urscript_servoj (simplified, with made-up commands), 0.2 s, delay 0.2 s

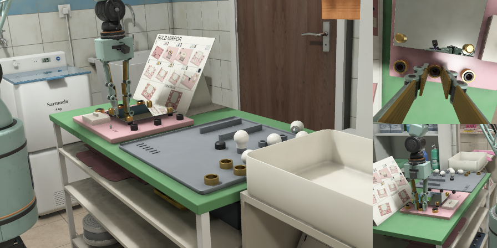R joints -3 23 139 0 18 -87, 514 23 49, 0 0 -100, -100 0 0, 32. Torso joints 51. Base. Camera -170 -1557 430, 50 82 -27, 84 -54 -7
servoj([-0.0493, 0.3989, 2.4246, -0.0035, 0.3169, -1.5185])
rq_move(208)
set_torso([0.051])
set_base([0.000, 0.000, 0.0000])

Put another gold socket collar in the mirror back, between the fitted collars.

servoj([-0.0505, 0.3988, 2.4246, -0.0071, 0.3164, -1.5134])
rq_move(192)
